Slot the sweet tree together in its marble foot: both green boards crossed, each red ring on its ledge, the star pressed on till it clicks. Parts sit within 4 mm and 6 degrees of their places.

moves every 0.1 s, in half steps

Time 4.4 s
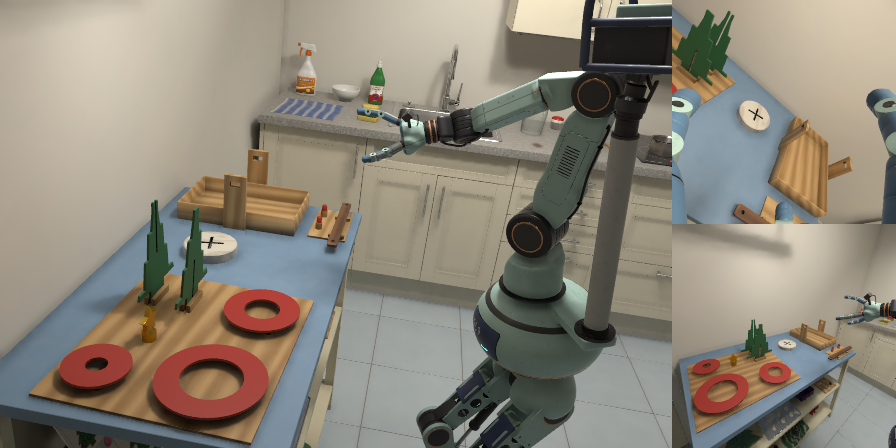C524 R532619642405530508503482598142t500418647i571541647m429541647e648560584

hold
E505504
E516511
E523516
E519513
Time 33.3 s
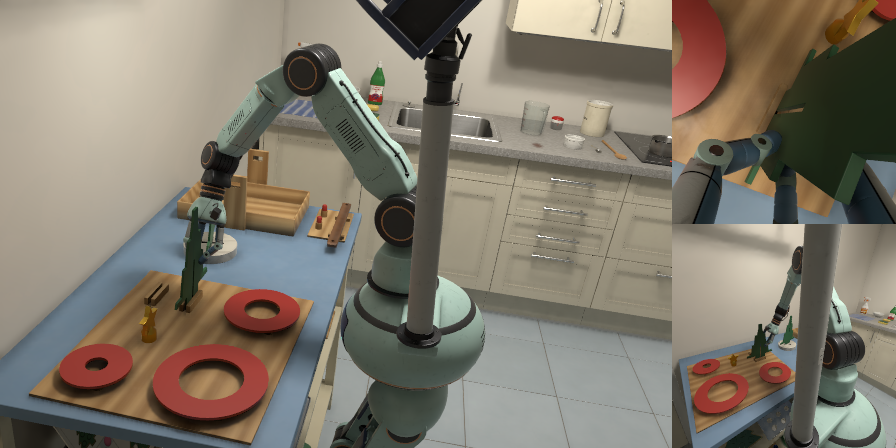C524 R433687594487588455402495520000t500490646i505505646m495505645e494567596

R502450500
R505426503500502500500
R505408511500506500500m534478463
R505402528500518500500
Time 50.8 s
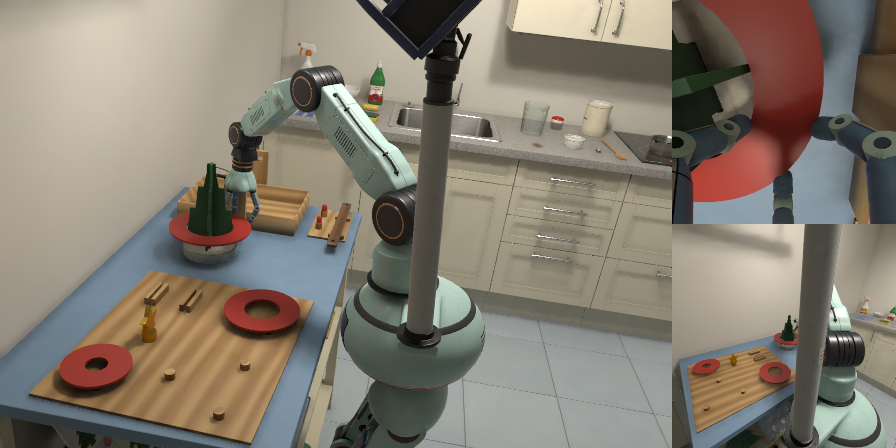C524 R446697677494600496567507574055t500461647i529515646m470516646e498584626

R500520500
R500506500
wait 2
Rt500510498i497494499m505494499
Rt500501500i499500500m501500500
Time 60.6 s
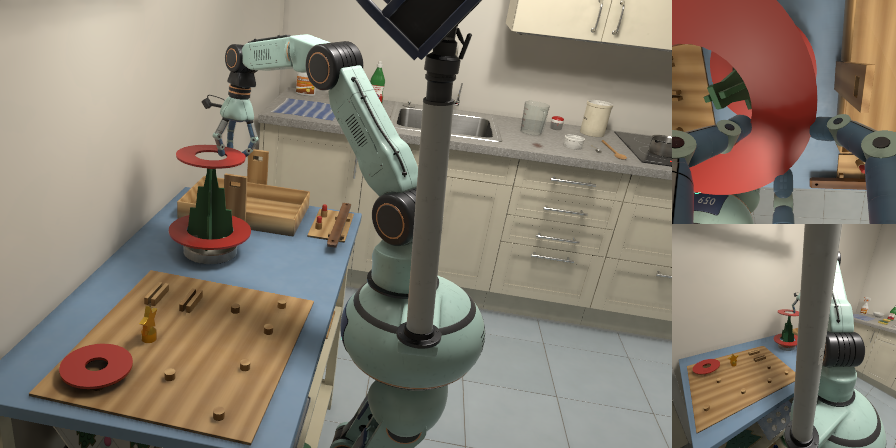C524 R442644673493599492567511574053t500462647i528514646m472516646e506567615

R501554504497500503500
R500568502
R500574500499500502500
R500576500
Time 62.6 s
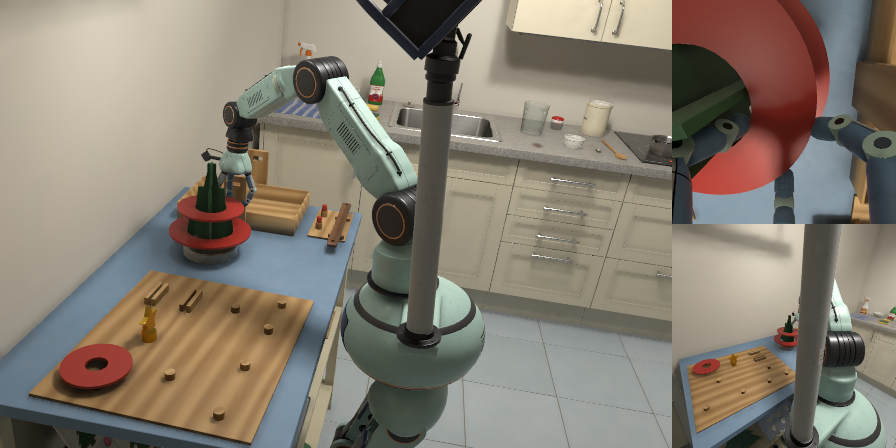C524 R443681673494600494567508574055t500460647i529515646m471517646e499577621

R500502502t500492500i510506500m490505500
R501502504t500492499
Rt500497499
Rt500501500i503503501
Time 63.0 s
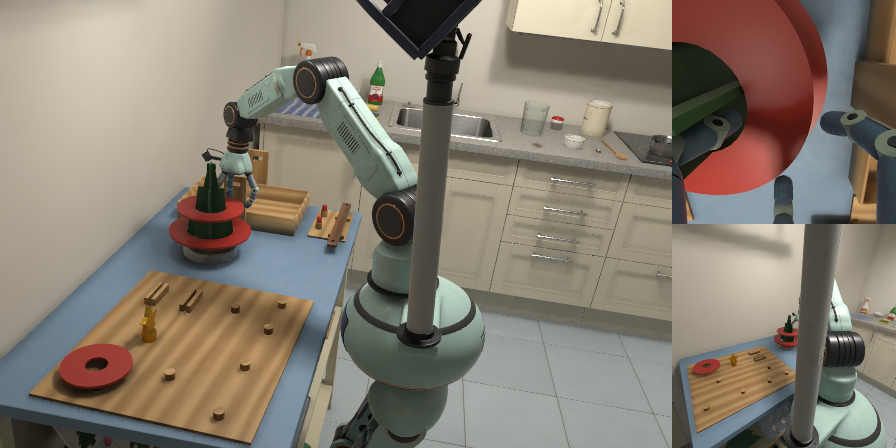C524 R443681674494600494567508574074t500452646i538521646m462521646e499577621

hold
hold
R502478500t500501500
R505454503
R526436514
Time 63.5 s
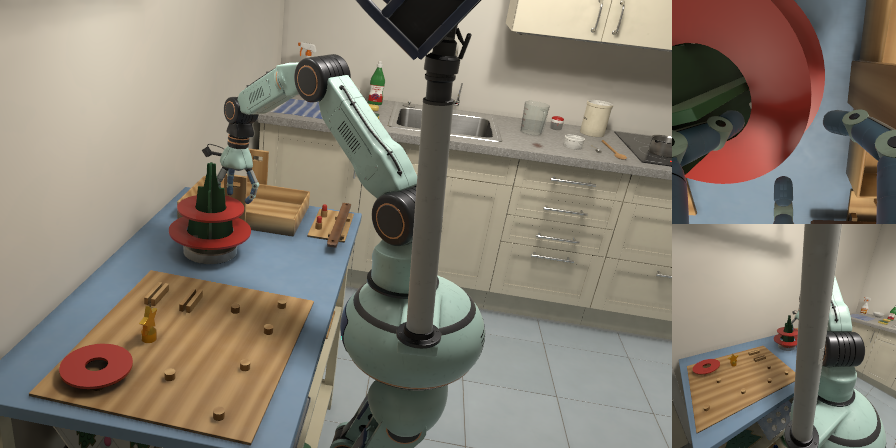C524 R443678674494600494567508574075t500454647i539522647m461522646e501575620

R546434519t500497500i503502500m497503501
R547450484501494506500
R534474438505488511500t500495500i505503500m495503500
R517494405506484515500t500495500m495502500
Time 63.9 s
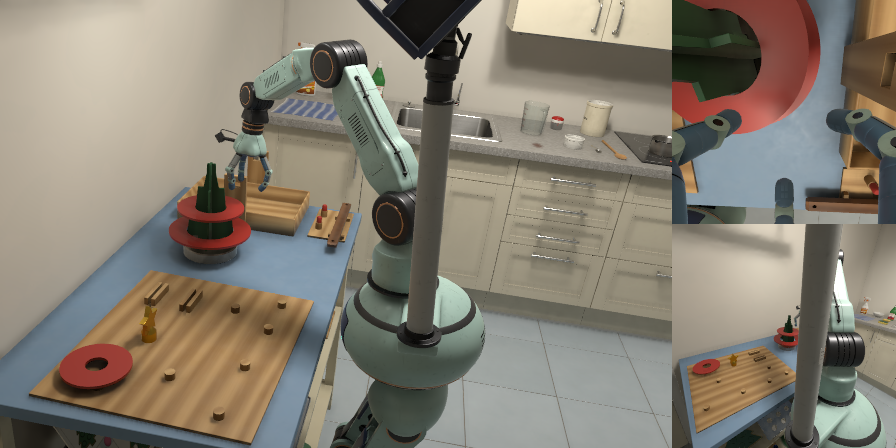C524 R452666672491599495564510576080t500452647i542524647m459524647e510564613

R505508391506484515500t500495500i504503500m495503500
R501516388506484515500t500495500i505503500m495503500
R499516391506484515500t500495500i505503500m495503500
R499516389507484513500t500494500i506503500m495503500
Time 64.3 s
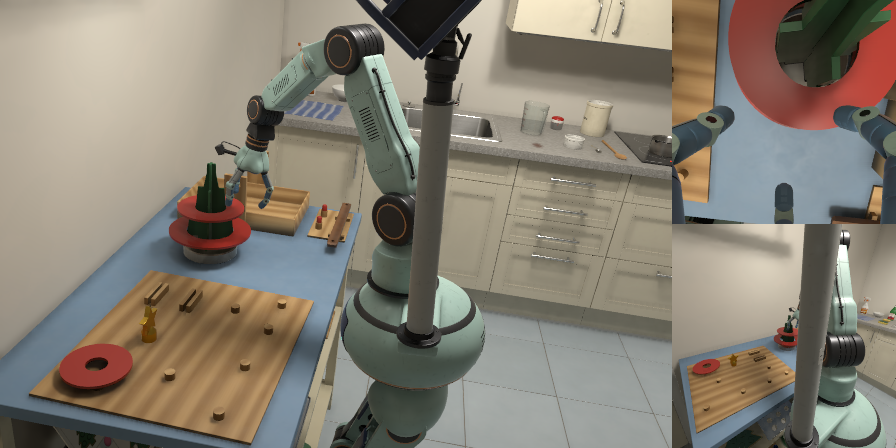C524 R453668646478598499552512585094t500445647i548528647m452528647e517554599

R499516389507484513500t500495500i505503500m495503500
R497514389507484513500t500494500i506503500m494503500
R493514392507484513500t500495500
R489516391507484511500t500494500i505503500m494503500
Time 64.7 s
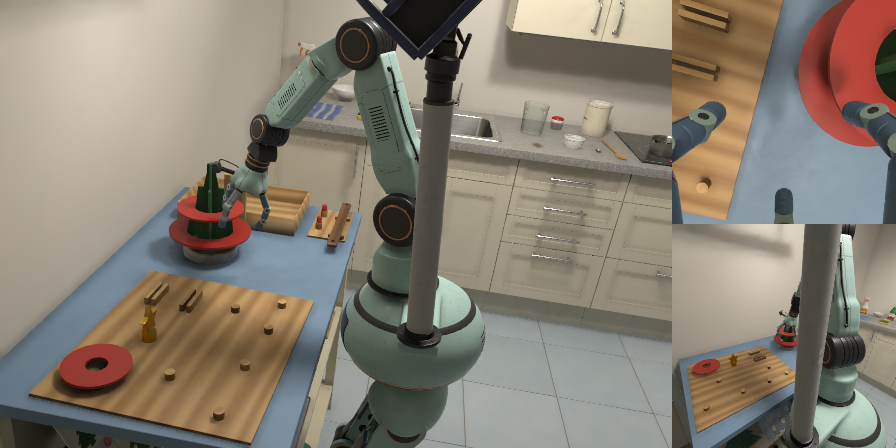C524 R452672622469595503540510591109t500438647i554531647m446531647e522548587

R485516392506484507500m496502500
R479514392505484505500t500493500i506504500m494504500
R471514394505484503500t500496500i504502500m497502500
R468514397504484501500t500493500i506504500m494504500
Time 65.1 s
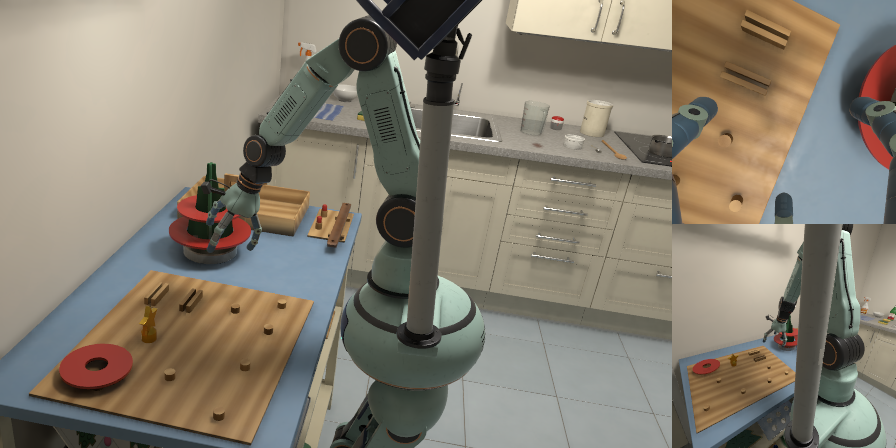C524 R448675598465594504529507596122t500431647i560535647m440534647e521548579

R464514398506484499500t500496500
R457512395505484497500t500493500i506504499m494504499
R452512399502486493500t500496500
R448514402502486491500t500493500i506503500m494503500
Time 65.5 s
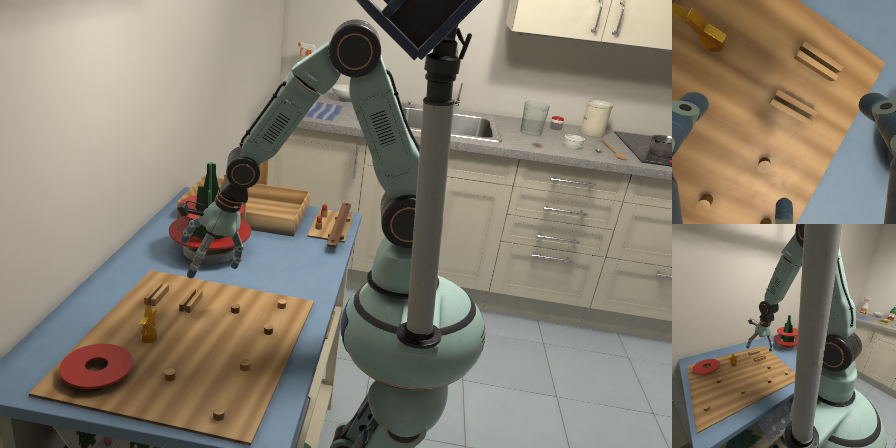C524 R439678575467594504517502598137t500423647i566538647m434538647e514550572

R445516405504484491500t500497500i504502500m496502500
R441514408503484489500t500496500i503502500m497502500
R438514409500486485500
R436514411498486486500t500499500i501500500
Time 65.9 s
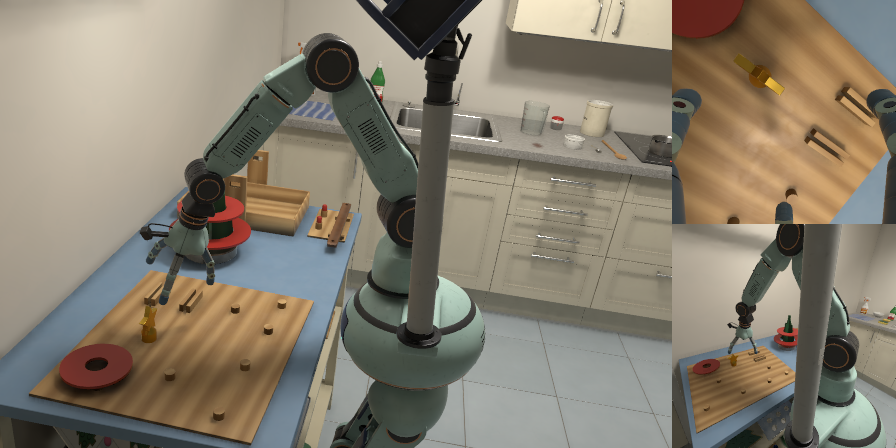C524 R427681554476597504506498600142t500418647i571541646m429541646e501558564

R434514411498484486500
R434512410500484484500
R434514410498484484500
R432514412498484486500
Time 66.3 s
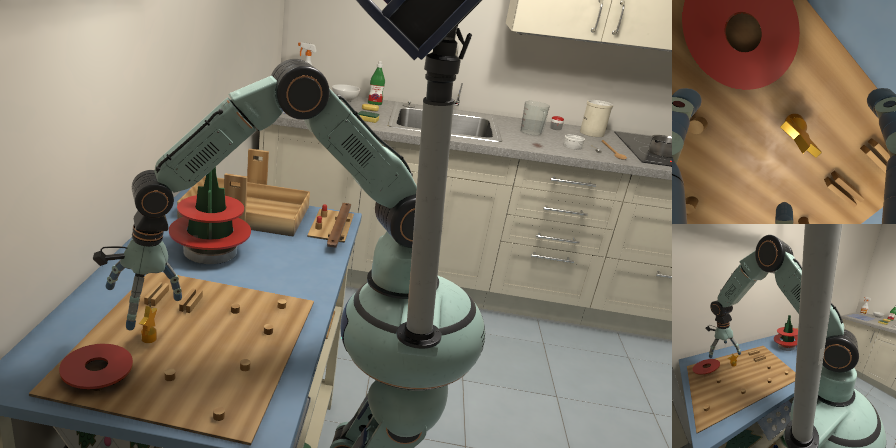C524 R413685534488599502494498600142t500418647i571541647m429541646e487570554

R433514414498484486500
R438520417497486486500
R444528425497488488500
R464538455499492494500
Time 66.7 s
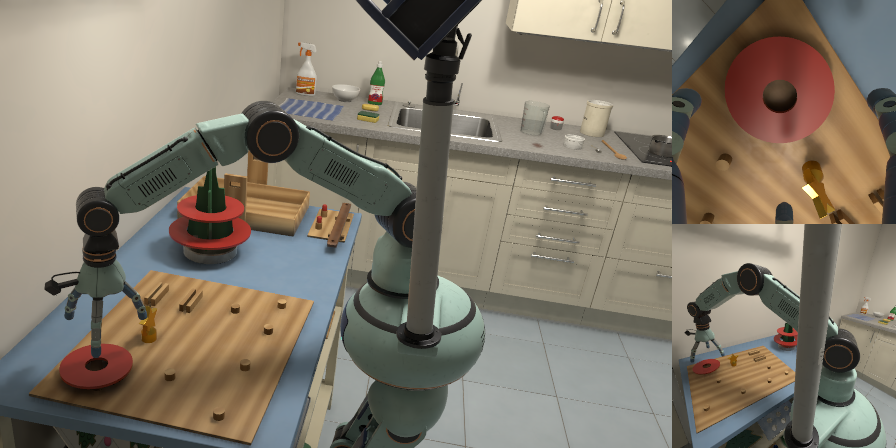C524 R400689516500600500483500599142t500418647i571541647m429541646e475591544

R487542483
R498526499
hold
hold
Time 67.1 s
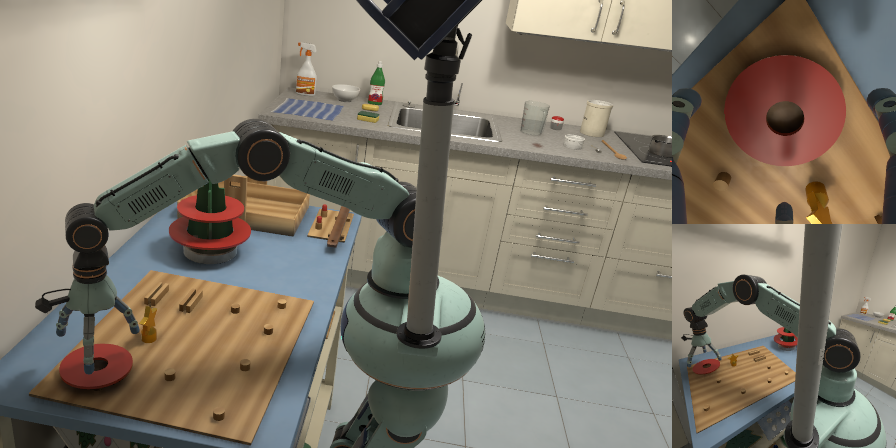C524 R399695513500600500482500598142t500418647i571541647m429541646e473596542

hold
R500516500
R499532502
R499546502
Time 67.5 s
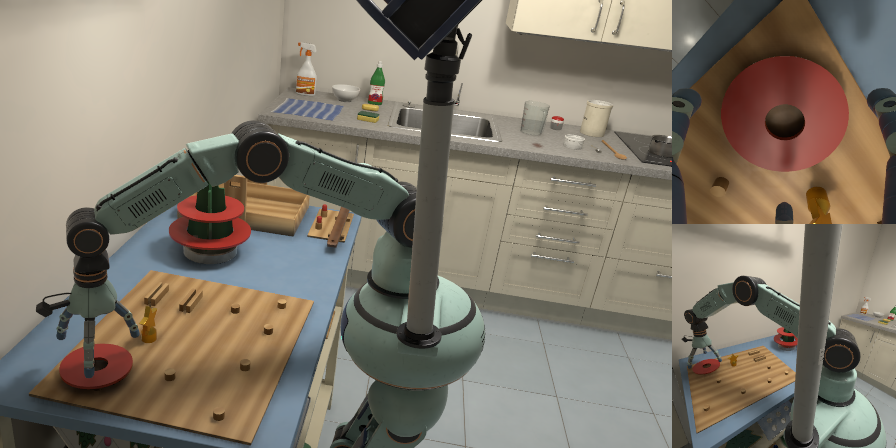C524 R398699514500600500482500598142t500418647i571541647m429541646e472598542

R498550500
R500546500
R500536500
R500520500
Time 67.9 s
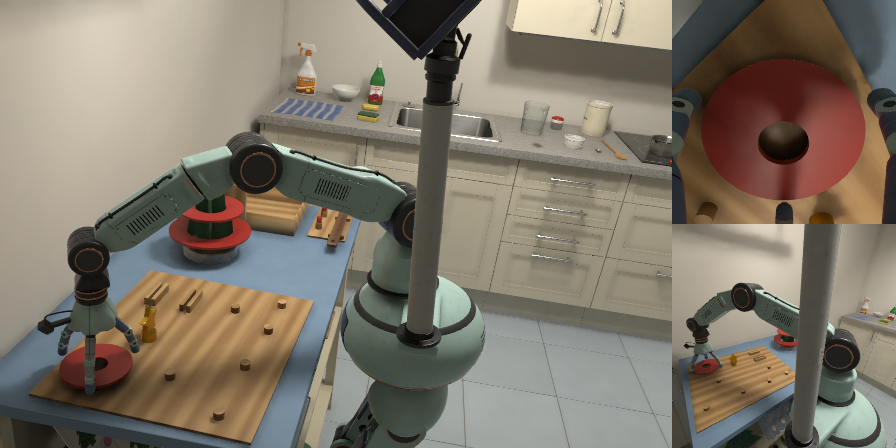C524 R398708514500600500482500598142t500418647i571541647m429541646e470604542

hold
hold
Rt500505500i495497500m505497500
Rt500512500i489494500m510494500
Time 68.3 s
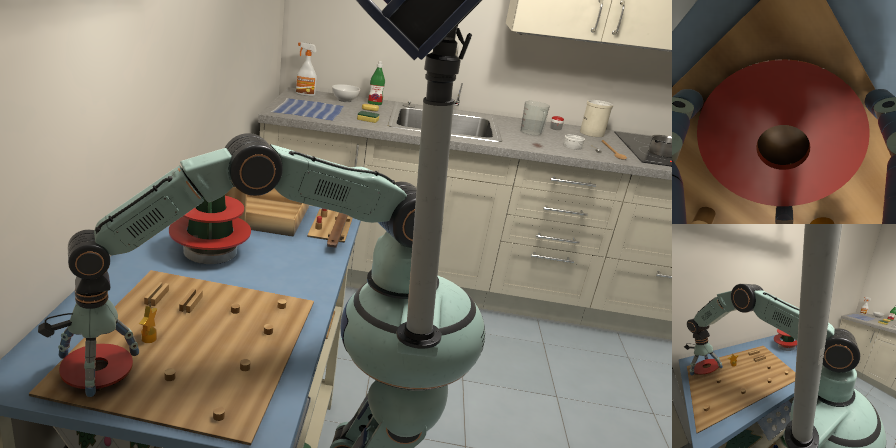C524 R398709514500600500482500598142t500420647i570540647m431540647e470604542

Rt500511500i490494500m510494500
Rt500506500i499500500m501499500
Rt500503502i493496503m508495503
Rt500509504i484490505m516490505
Rt500513504i478486505m522486505
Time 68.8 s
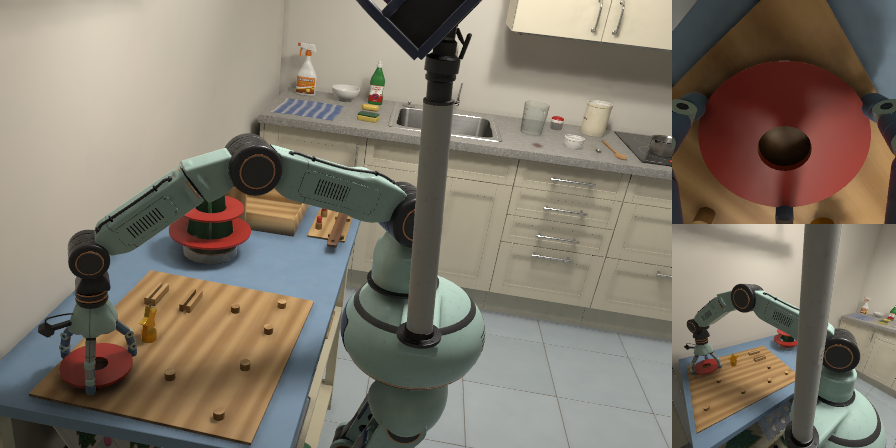C524 R398709514500600500482500598134t500424647i565537647m436538647e470604542

Rt500515503i480488504m521488504
Ri480490504
hold
Ri480490503
R500496500
R500478500
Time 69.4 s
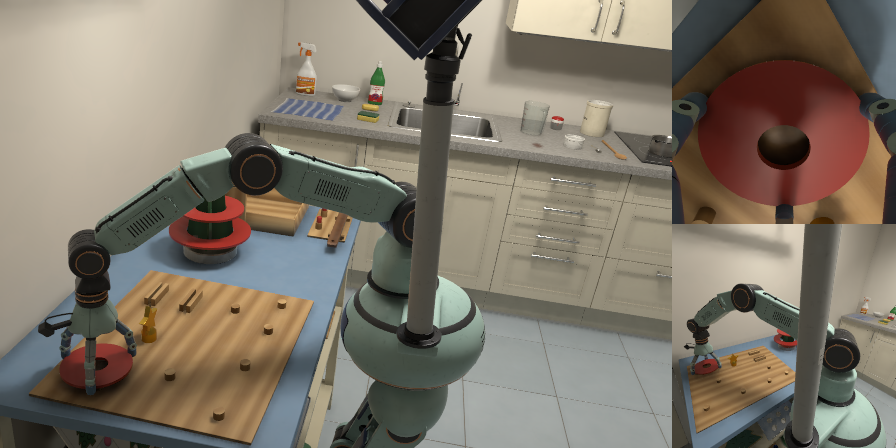C524 R398709514500600500482500598133t500425647i564536648m436537647e470604542

R500454500
R502428508
R505412521500498500500
R512414548500496500500
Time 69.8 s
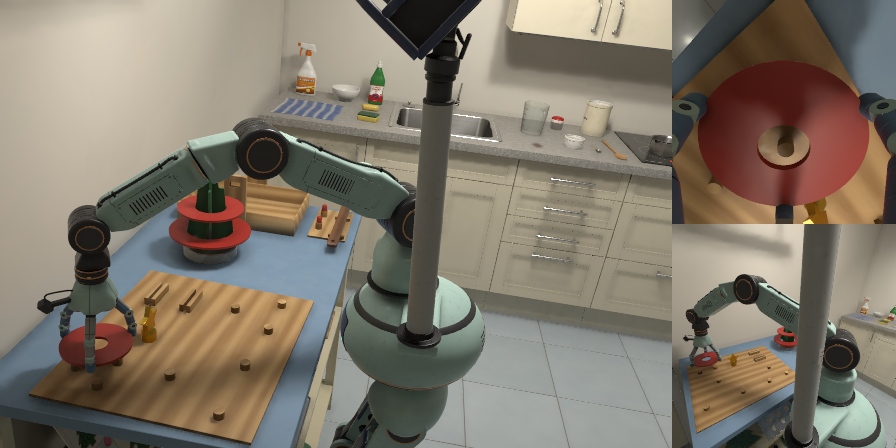C524 R398697515499600500481500598133t500425647i564536648m436537647e473594544

R518430572502494500500
R521438590502494500500m520487504
R522444594502494501500
R524448593502494501500
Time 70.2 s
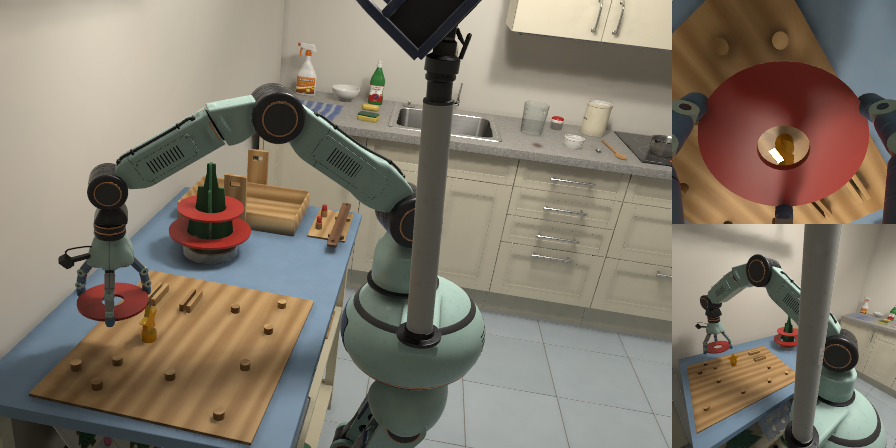C524 R402681531498600500477500597133t500425647i564536648m436537647e480579554

R524448593504492499500
R522446595504492499500
R522446595502494500500
R522448594502494501500
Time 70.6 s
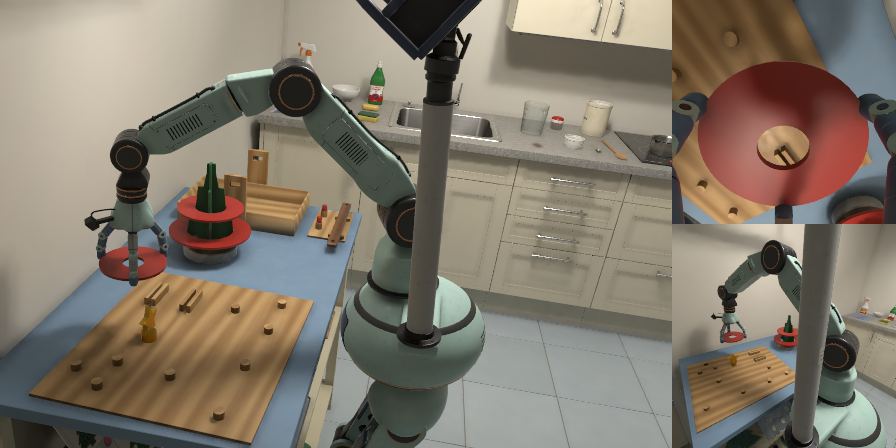C524 R407668555497600502471498596133t500425647i563537648m435537647e488568564

R522450595502492501500
R523454597502492500500
R523456599504492499500
R523458599504492501500i482489503
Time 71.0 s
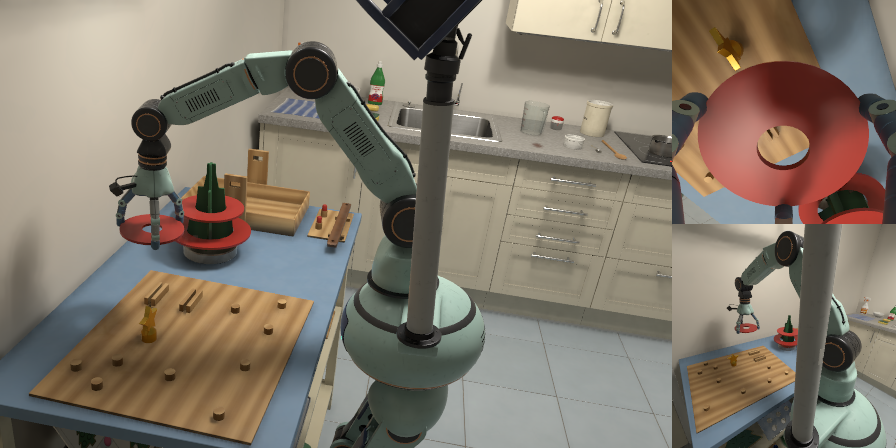C524 R411659574496600502466497594133t500425647i563537648m435537647e495561573

R525460599502494501500
R525462599502494501500
R524464603502492501500
R522468602502492501500
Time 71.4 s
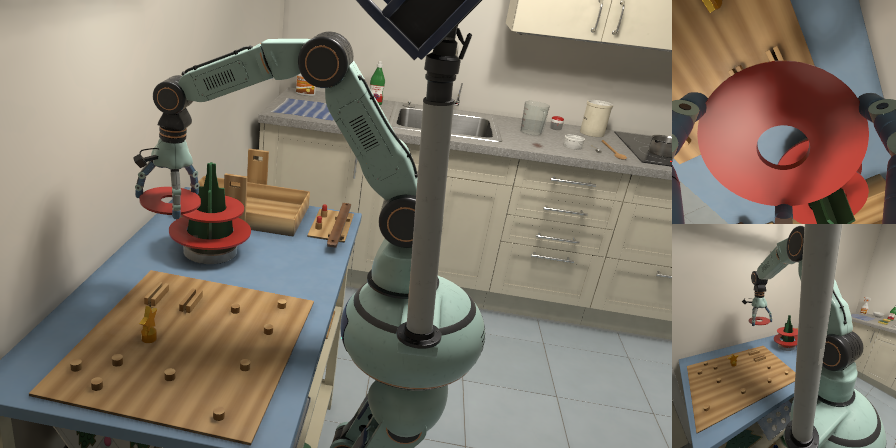C524 R416650596494600504461494592133t500424647i564536648m436537647e502557581

R522470604504492501500
R525472605504492501500
R526476603502492501500
R524478603502492501500
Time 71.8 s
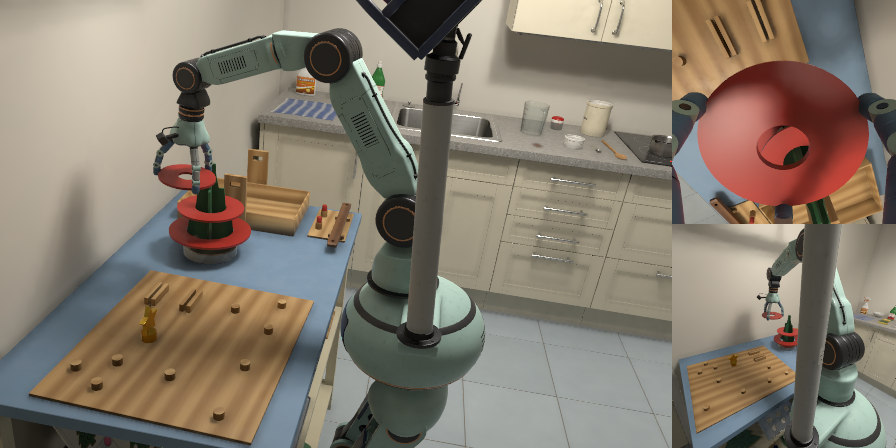C524 R422643622492600505454492589133t500424647i564536648m436537647e505557588

R524480603502492501500
R524478603502492501500
R525478605504492501500
R524486601504494501500
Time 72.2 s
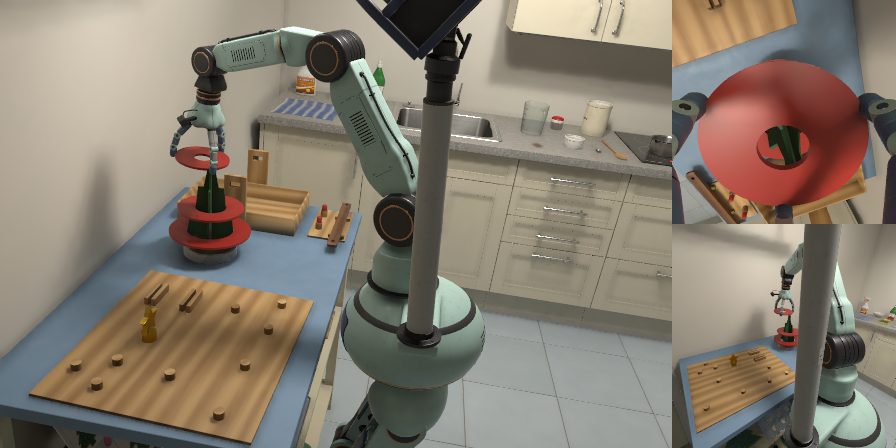C524 R427638646491599505449490585133t500424647i564536648m436537647e506559597

R521498590502494501500
R511520553
R503536520
R500528502
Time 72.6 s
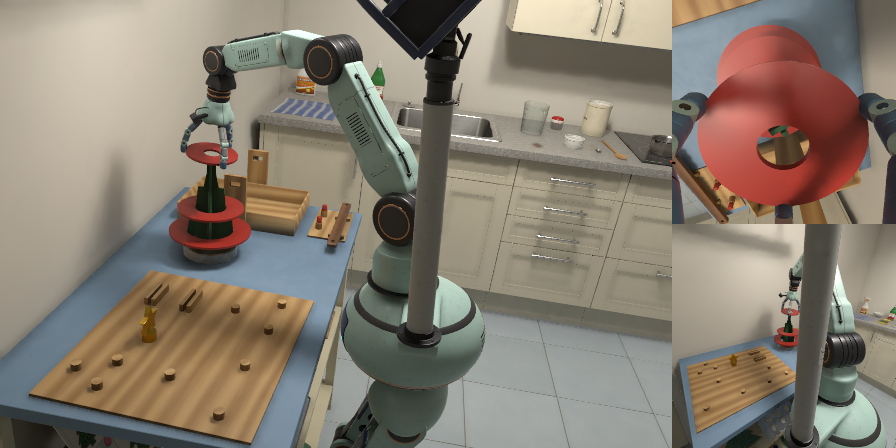C524 R430642659490599506447490584133t500424647i564536648m436537647e505562603

hold
hold
R500518498500500498500
R498536499497498495500
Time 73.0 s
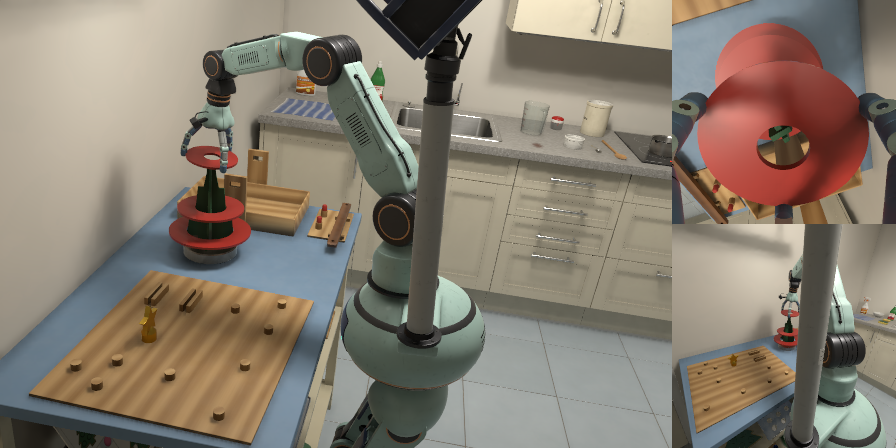C524 R430645658490599506447490584133t500424647i564536648m436537647e504562604

R498552499493498489500
R498562500491500488500
R498560500494500491500
R500552500497500495500
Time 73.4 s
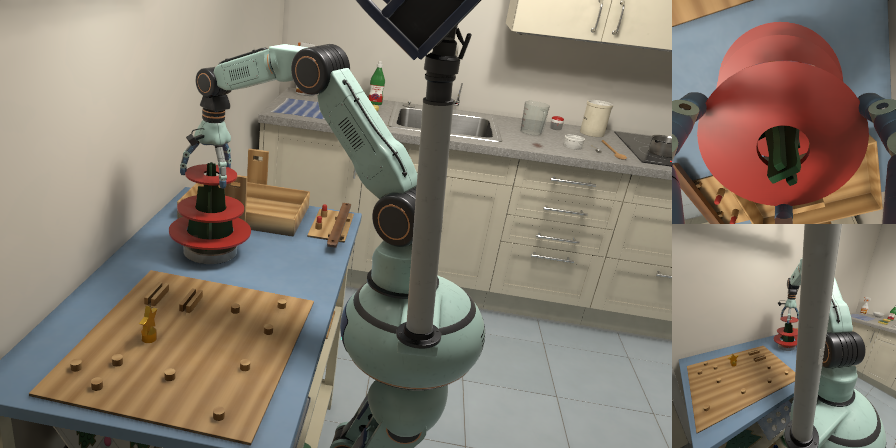C524 R430657658498600501446498584133t500424647i564536648m436537647e498569608

R500544500
R500536500t499515503m520486503
R500520500
R500504500500500500500
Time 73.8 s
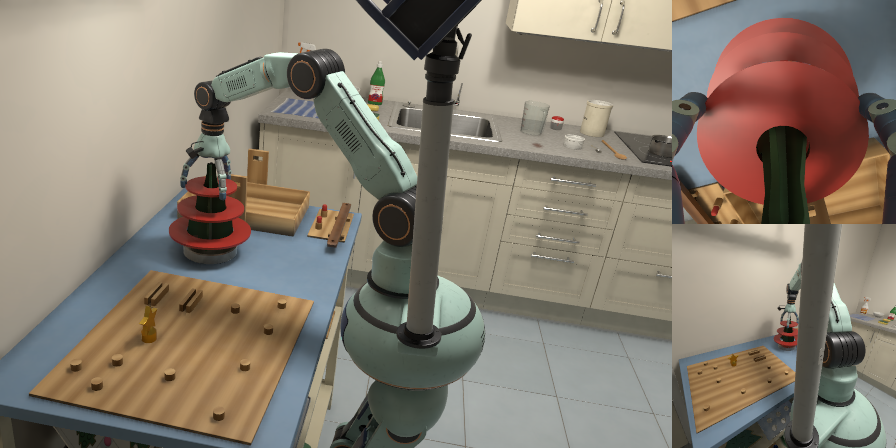C524 R430664658499600500446500584133t500424647i564536648m435537647e496571609

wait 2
Rt499512503i487492503m515490503
R500502500t500504501i496497501m505497501
Rt500499500i501501500m499501500
Rt500497500i503502500m497502500
Rt500495500i504502501m496502501
Rt500495500i504503500m496502500
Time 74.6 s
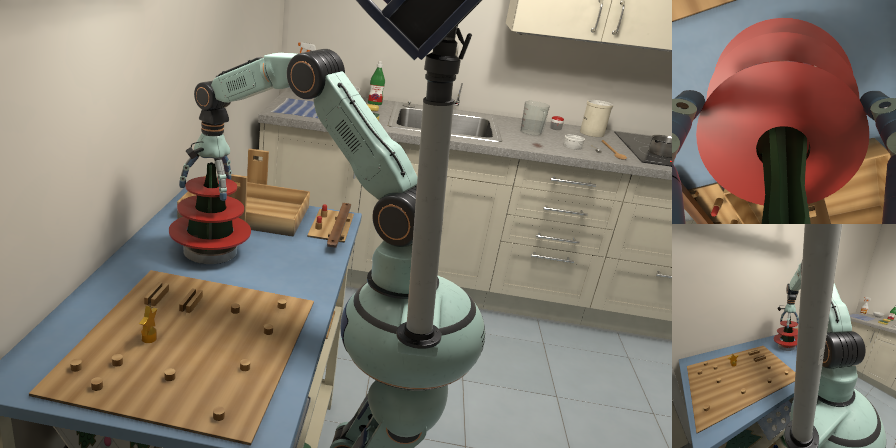C524 R430665658499600500446500584142t500420647i568538648m432539647e496572609

Rt500498500
Ri501502499
Ri501501499
Rm499501499
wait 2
R500480500
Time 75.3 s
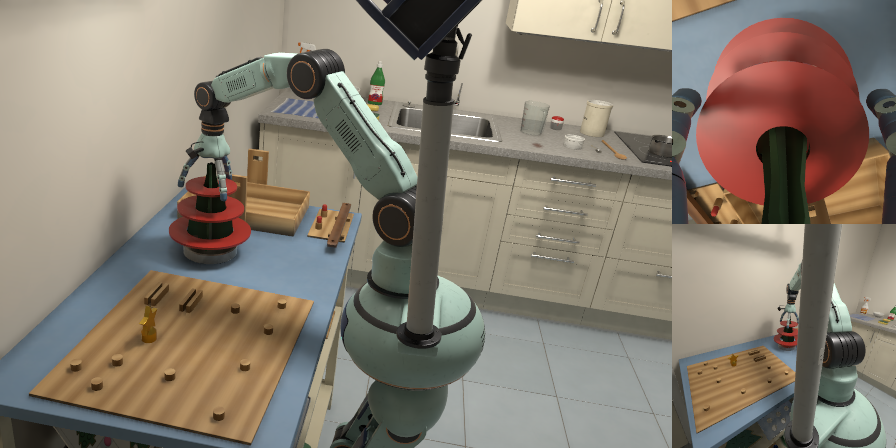C524 R430665658499600500446499584142t500418647i570541647m429541646e496571609

R500456500
R500430500
R500414498
R498404492498498500500
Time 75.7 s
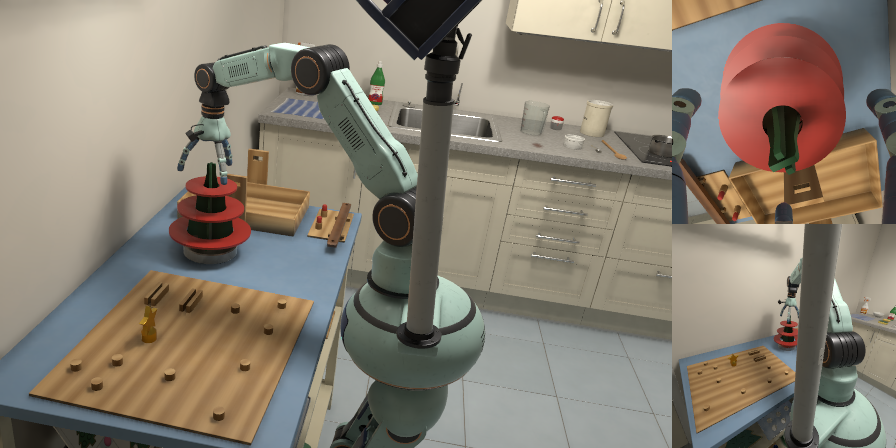C524 R430651658499600500446499584142t500418647i571541647m429541646e499568607

R498406482497496505500t500504499i497498500m503498500
R496436452497490513500t500504501i495497502m506496503
R492466420495482522500t500503500i497498500m504498501
R490494404496478526500t500504500i497498500m504498500
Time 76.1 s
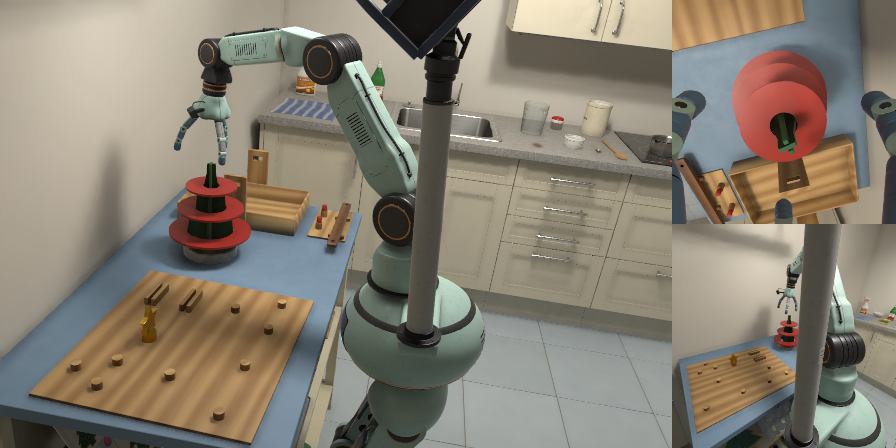C524 R428636648489599497439496579139t500422647i567539648m433538648e506560600

R489510402497478528500t500503499i498499499m502499499
R489518402497478528500t500503499i497499499m502499499
R489522402496478526500t500508499i497498499m503499499
R488526402495478522500t500503500i496498500m503498500
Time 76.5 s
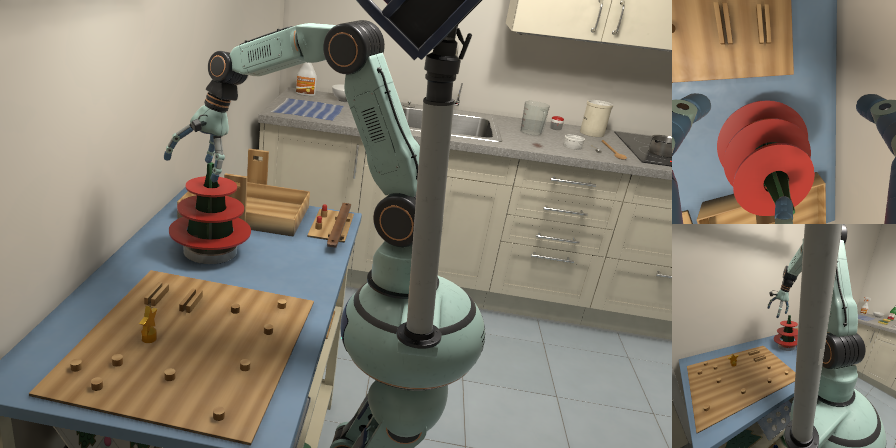C524 R426639626470595492429483568130t500428647i563537647m437537647e516551589

R488532402494476518500t500507500i496497500m504498500
R488538404495476514500t500501500i496497500m504498500
R487542406494478510500t500507500i496497500m508495500
R487548408492478502500t500507500i496498500m504498500
